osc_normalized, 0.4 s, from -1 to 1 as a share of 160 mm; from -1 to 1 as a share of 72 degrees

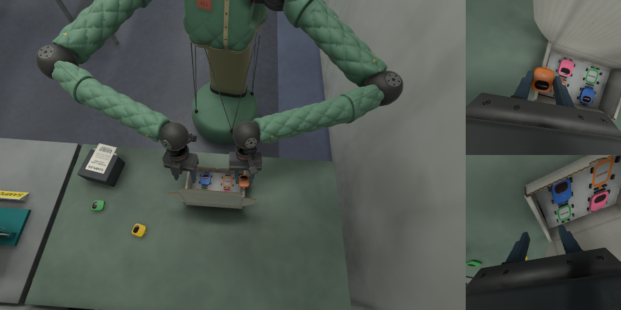R 821 40 93, 32 10 -94, -1 99 10, 58. L 784 256 97, 41 10 -91, 20 -98 -2, 41. Base. Camera 1051 251 922, -40 -6 -92, -21 98 2

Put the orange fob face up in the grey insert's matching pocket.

[0.238, -0.497, -0.020, 0.135, 0.122, -0.201, -0.05, -0.037, -0.319, -0.120, -0.002, -0.009, -0.047, 0.40, 0.000, 0.000, 0.001]
